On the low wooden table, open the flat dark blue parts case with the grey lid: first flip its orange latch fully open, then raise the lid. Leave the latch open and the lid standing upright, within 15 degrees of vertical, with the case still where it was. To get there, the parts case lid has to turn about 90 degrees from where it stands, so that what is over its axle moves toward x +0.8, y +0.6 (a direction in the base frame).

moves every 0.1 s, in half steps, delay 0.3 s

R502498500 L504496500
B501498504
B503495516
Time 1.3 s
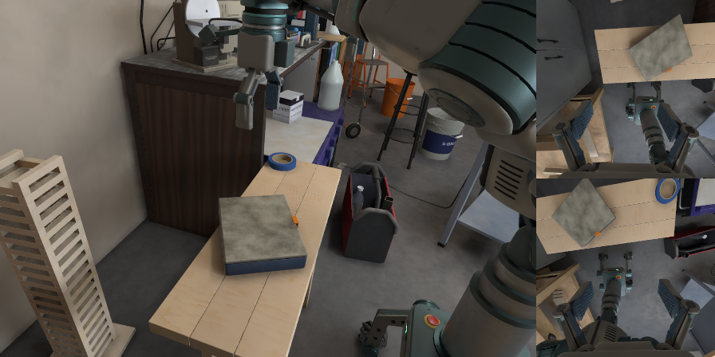C532 R555542465500600500541500591096e629503493 L498552381501600500541500591096e548512320

B505489531
B508484545
B510480556
R504498506 L502496506 B512478564
B513477570
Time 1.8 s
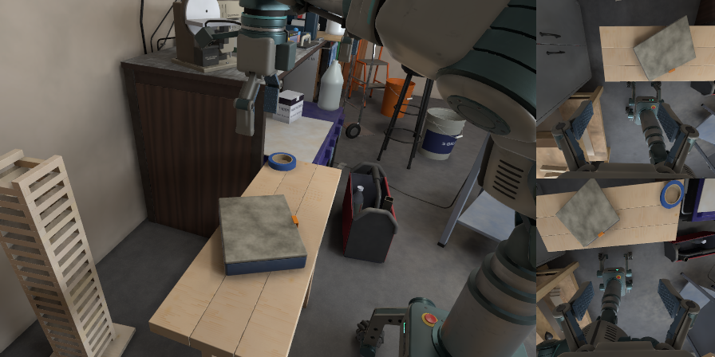C532 R547542460500600500533499594096e619504495 L499552371501600500533500594096e553512316

B513476571
B513477568
B512480562
B510483552
B507487539
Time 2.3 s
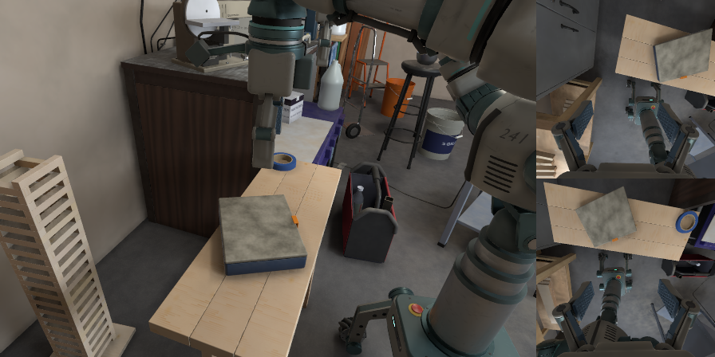C532 R529542445500600500508500600096e589503496 L504552347501600500508500600096e571512306

B504492524
B501497510
hold
hold
hold
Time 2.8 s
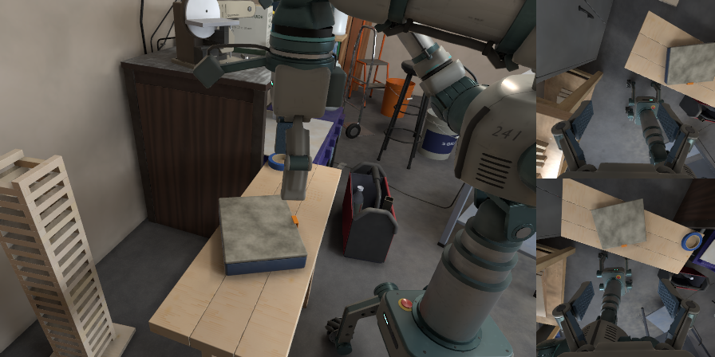C532 R521542436500600500495500600096e575503494 L509552335501600500495500600096e580512303

hold
hold
hold
R502518500500500502460 L507516518502498502460
R502544500500498502460 L510538537504498504460
R502568502498496504460 L514560555506498504460
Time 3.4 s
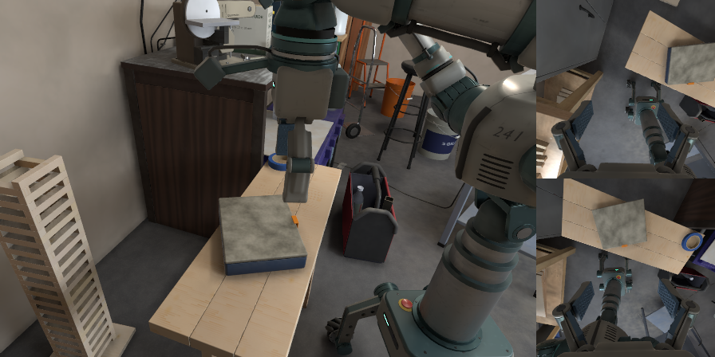C532 R521542436500600500495500600096e575503494 L509552335501600500495500600096e580512303

R500582500498496504460e489524521 L514572567508496505460
R500588500498498504460 L517578573510496505460
R502586500500498506460 L519580573510496505460e484516503
R502588500498496506472 L519580573510494507472
R502588500498496506500 L519578575510494507500
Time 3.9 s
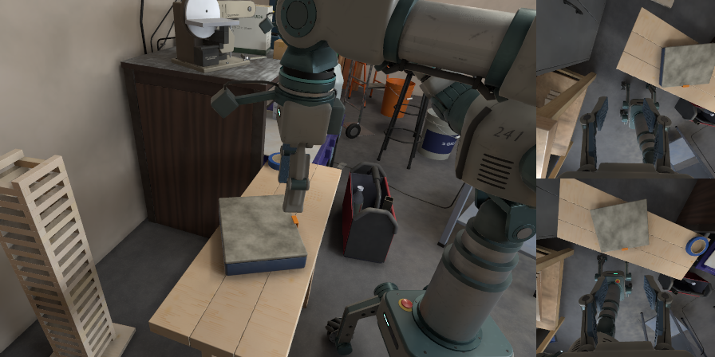C532 R521559435498600500493500600037e573509499 L511567348497600505493495600037e579517300

R502588500498496504500e478530505 L519580575510496505500
R500588500498496504500e480528501 L517580573510496505500
R500588498498496506500e478530499 L517580571510496507500
R502588498498496506500 L519580573510496507500
R502586498498496506500 L517580573510496507500e462520540
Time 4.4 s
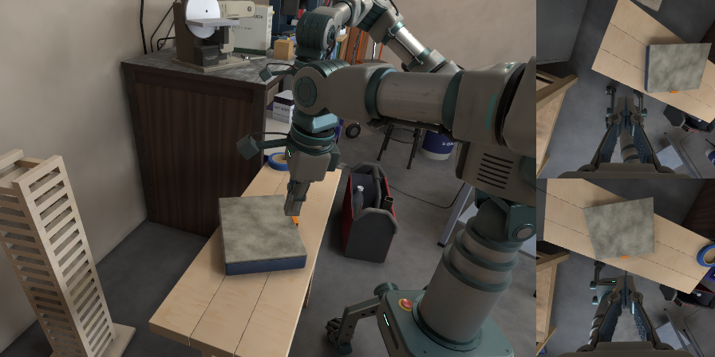C532 R521584435493600499490500599000e568516502 L516590368491599513489486598000e573521304

R502588500500496506500 L517582571510496507500
R502588500500496506500 L517580573510496507500
R500590500498498504500e468564500 L519580573510496505500
R500588498498498506500e470566500 L519580571510496505500e459542555
R500586500498496506500e472566500 L517578571508496507500e461558549
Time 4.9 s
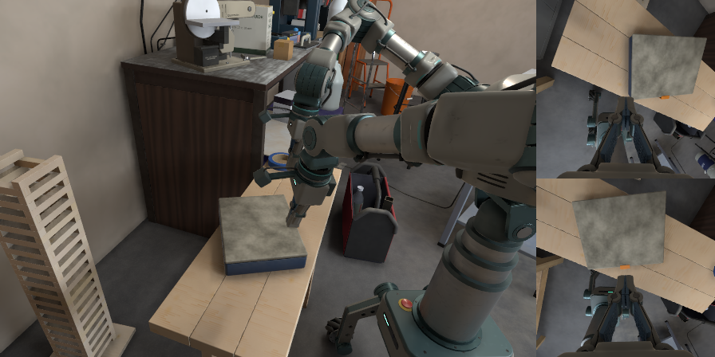C532 R521609434488599499486500599000e562526501 L520612387485597521486477596000e563526315

R502576498498496506500e476566502 L516568563508496507500e465554548
R502562500 L513556553508496505500
R502544498500498504500 L510540537506498504500
R502528498 L508528524504498504500
R502514498 L503514512
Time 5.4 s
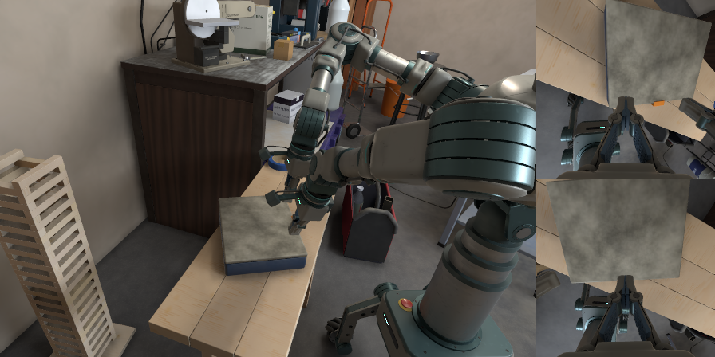C532 R521633434485599497483500599000e555542502 L524633406479594528484469594000e554538329

R500506500 L502506506
hold
R502498498
hold
hold
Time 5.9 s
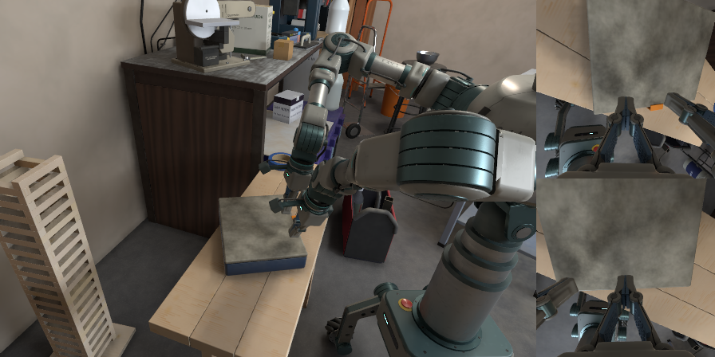C532 R521640434483599497482500598000e554545501 L525639411477593530483466593000e552541333

hold
hold
R502494498 L504496498
R504492498 L504494498
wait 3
R504514494 L486514493e495534484
R507528492500498502500 L471528488e491556483
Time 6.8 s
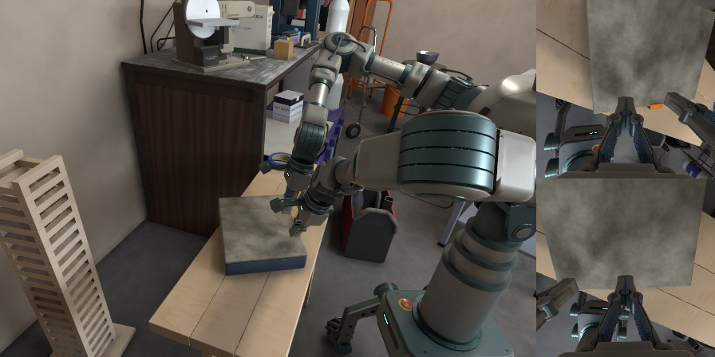C532 R521639434483599497482500598000e554544501 L525639411477593530483466593000e553541332

R508528494 L475532490502500500500e493542490
R510518499e496530504 L490524495e496526498
R514506501e501528512 L500510498
R522504505e503522514
R526500504 L500506498
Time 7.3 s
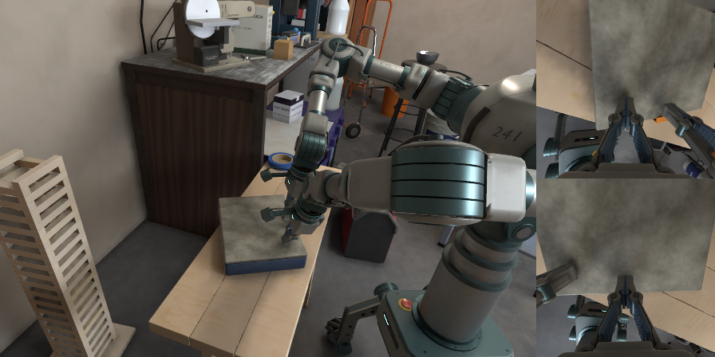C532 R522645433482598497481500598000e553549500 L520645410477592531483465592000e551549330

R532500506
R539500508
R543500507
R536508506
R528516504
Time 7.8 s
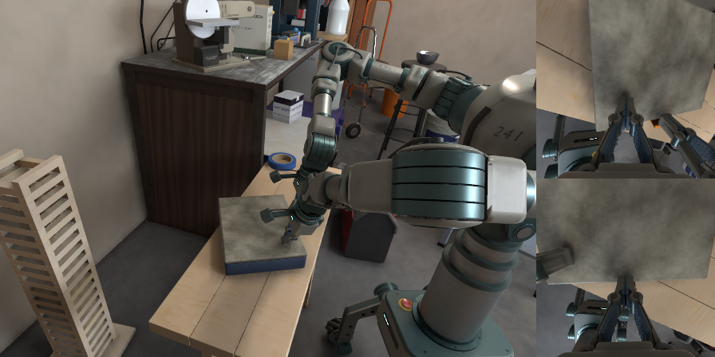C532 R530646434482598497481500598000e554551504 L520645410477592531483465592000e551549330

R516518503
R508514501
R504506500
hold
hold
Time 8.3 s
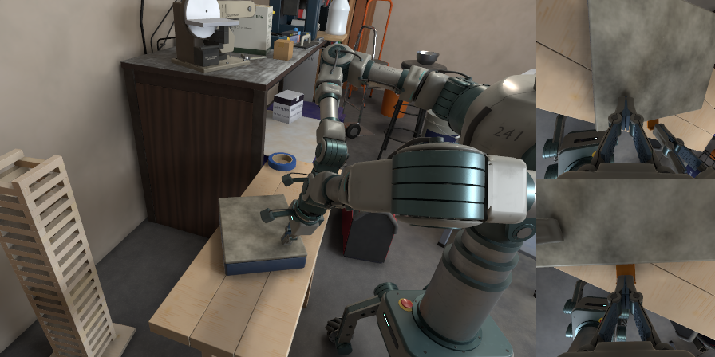C532 R536649436482598497481500598000e555554505 L520645410477592531483465592000e551549330

R495486514492506497500 L500494498
R484470533484512495500 L502484496
R472462558480514495500e562512588 L507480486
R461466575478514495500 L514480473
R449476583478514493500 L520486461
R443486584478514493500 L521492453e513506453
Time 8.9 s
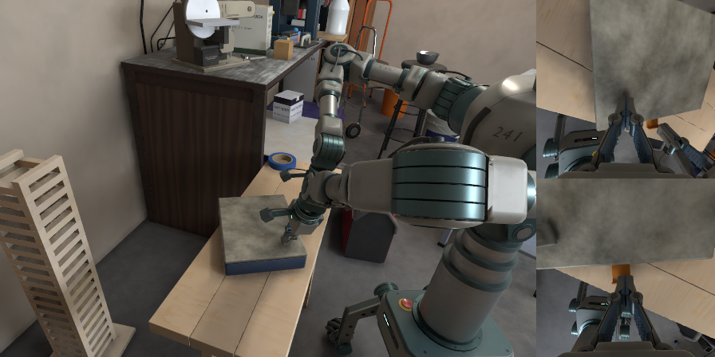C532 R534646440484598490487508599000e563554517 L520643409477592531483465592000e552547328

R449494583480514493500 L523502448e515522445
R455500581480514493500 L521506451e515520451
R460508571482512493500 L515510457
R466516556486510495500 L512516469
R476520534492506497500 L507516482
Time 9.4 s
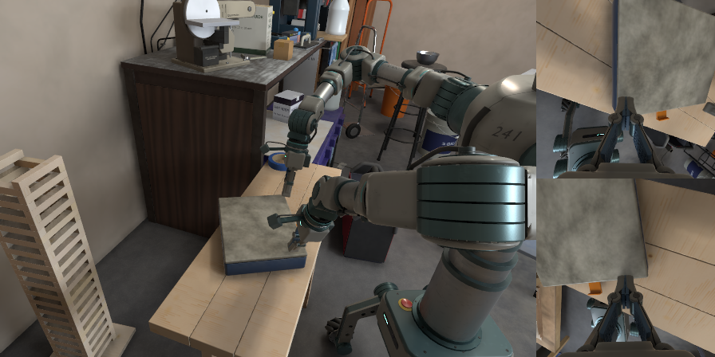C532 R520642463488595472501529596000e579558533 L525642397477592530483465592000e556548315

R487518513 L503512490e501524488
R496510500 L502506496e500528494
R502502496 L502504500e500522494
R502498498
hold
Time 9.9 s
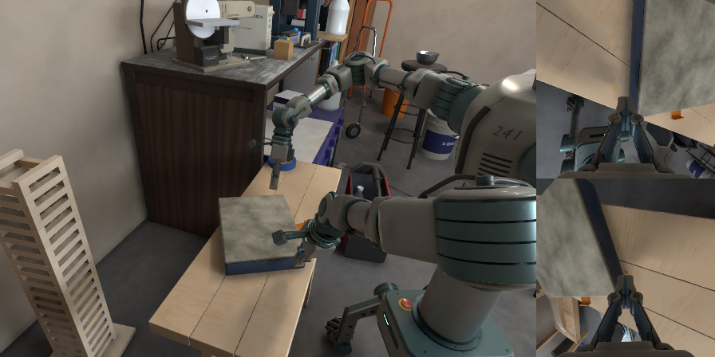C532 R513647474490592463508538592000e580562534 L527646392477592530483465592000e558553310

hold
hold
R503500486 L501502510
R502506476500502502500 L497506520
R502504474 L497506522
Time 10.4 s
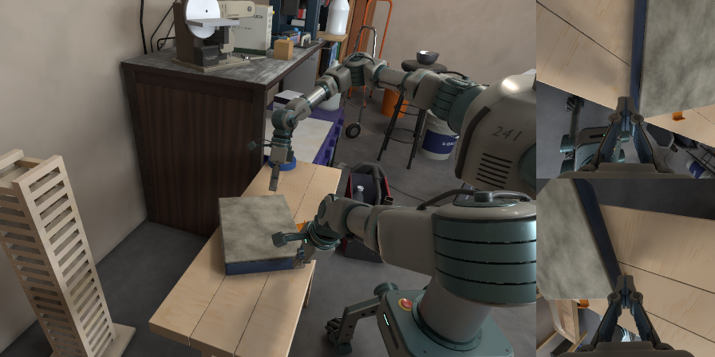C532 R513648474489592464508537592000e580562534 L526646392477592530483465592000e558554309

R505498478 L497498520
R505484486 L499484512
R503470490 L498468506500500502500
R499450490 L496450506
R495434488e498476498 L492434504502500504500
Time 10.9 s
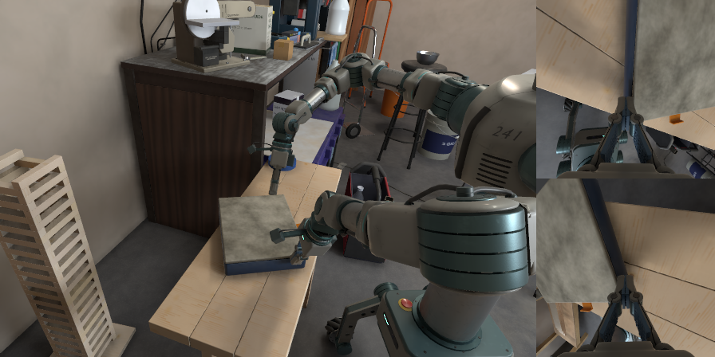C532 R513648470488593464509537593000e578562532 L526647396477593529483466593000e556555314

R487418487498500504500e500468498 L484418503502498506500
R477408485496502506500 L472408502503498508500
R465402482496502506500 L460402501503498508500
R453406479496502506500 L450406497501498508500e510460499
R438412476497502508500 L435412494501496510500e508468503
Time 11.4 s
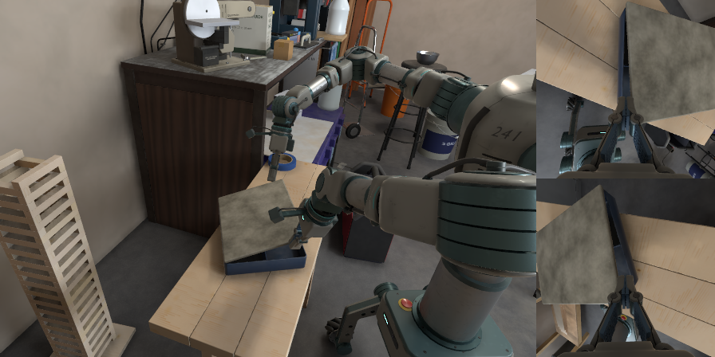C532 R509630469486592465509537593000e580556533 L522629395474592528483467593000e558544311

R430420474495502508500 L427420493503496510500e503478510
R424432473495502508500 L419432491503498510500
R416440471497502508500 L411440490503498510500
R414456471497502508500 L409456490503498510500
R412466472497502508500e444498433 L409466490503498510500
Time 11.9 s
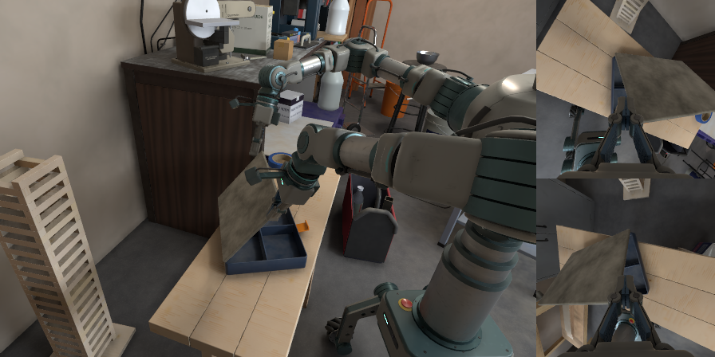C532 R491610466479591464509539592000e572549526 L504608392468591526483467593000e561536312

R420480471497502508500e446502431 L419480491501496510500
R432488474497502508500 L431488492501498510500
R457494479 L452494497
R475496482 L472496500
R491496485 L488496503
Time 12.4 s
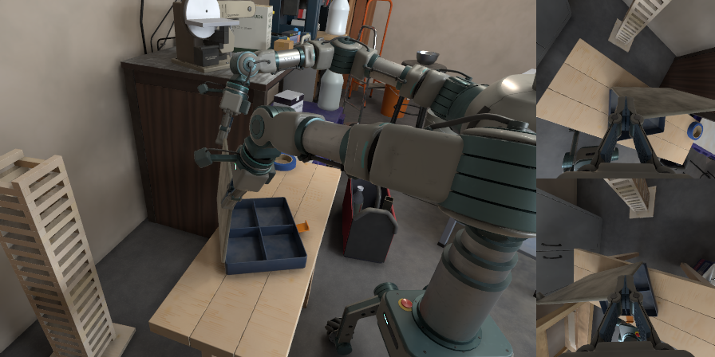C532 R468603462473589463508540591000e559549510 L481602388462589524483467593000e557539318

hold
hold
hold
R502494502 L504494494
R501492516 L509492479
R508480538 L524480462
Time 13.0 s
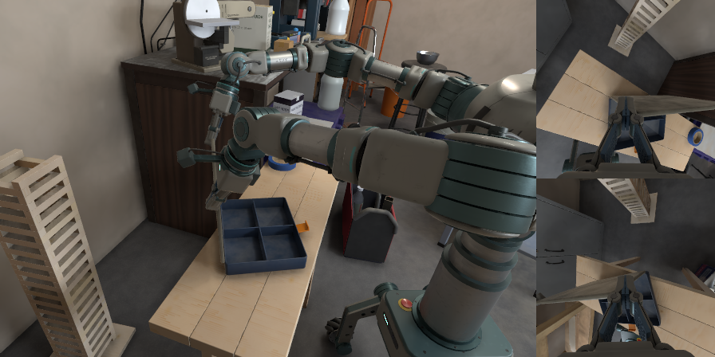C532 R464603461472589463508540591000e557549507 L477602387461589524483467593000e556541319

R525464549500500500540 L539466457502498500540
R547448547500500500540 L560450468502498500540e531466458
R567442542500500500540e548476555 L579442481500500500540
R580444535500500500540e558476560 L590444492500500498540
R586448527500500500540e560484554 L590448502500500498540
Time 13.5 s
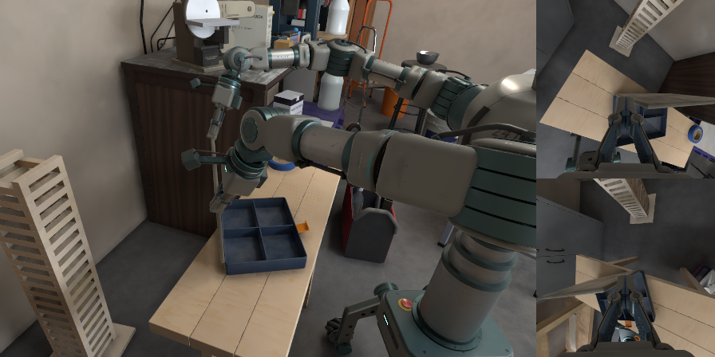C532 R467598469472588463508541591005e562548515 L483597380460588525483466592001e562536309

R579464519500500498540e549492543 L581464507500500498540
R561478512500498498527 L563478506500500498531
R532482504500498498500 L534484504
R514492501
L502496498
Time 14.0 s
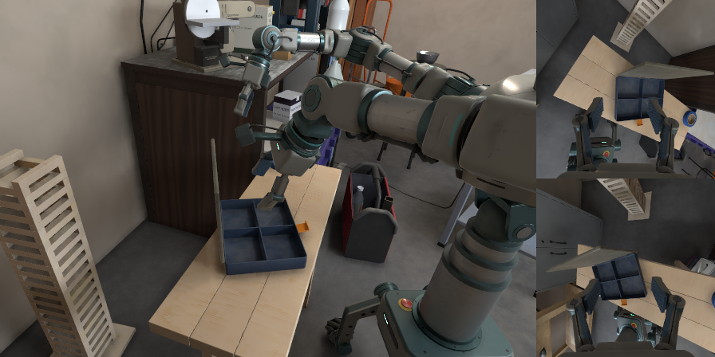C532 R488586477471588463508541591096e579543530 L505585380459588525483465592085e572526300

L502498498
hold
hold
R504496498
R504496498 L502496498
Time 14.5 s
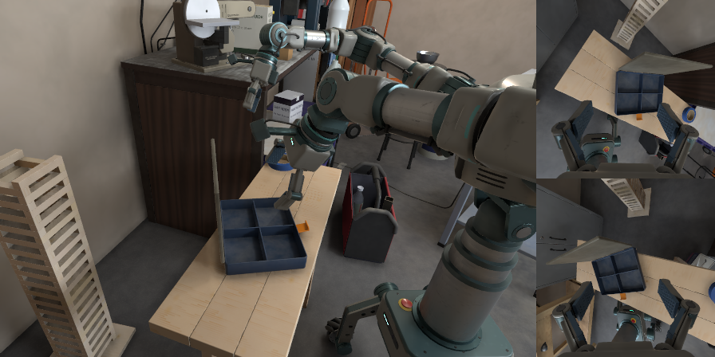C532 R490585478472588462508541591096e580543530 L507584380460588525483466592096e573526300

hold
L504496498
hold
R502496498
hold
hold
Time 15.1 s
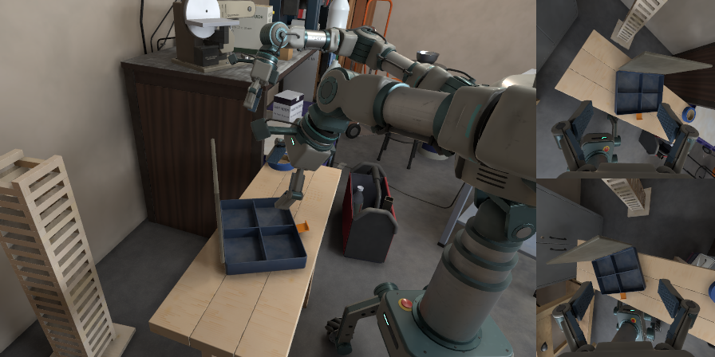C532 R490585478472588462508541591096e580543531 L508584380460588525483466592096e573526300

hold
hold
hold
hold
hold
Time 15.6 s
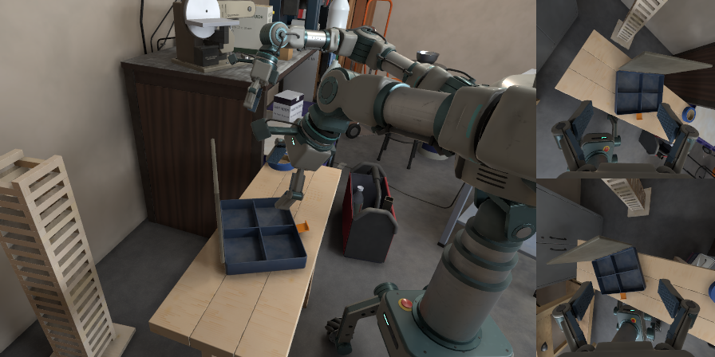C532 R490585478472588462508541591096e580543531 L508584380460588525483466592096e573526300

hold
hold
hold
hold
hold
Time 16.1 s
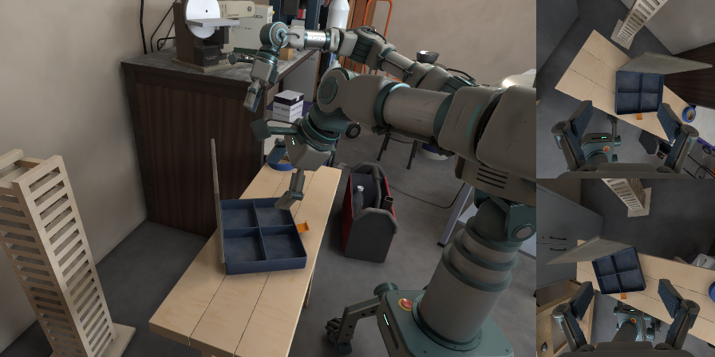C532 R490585478472588462508541591096e580543531 L508584380460588525483466592096e573526300

done
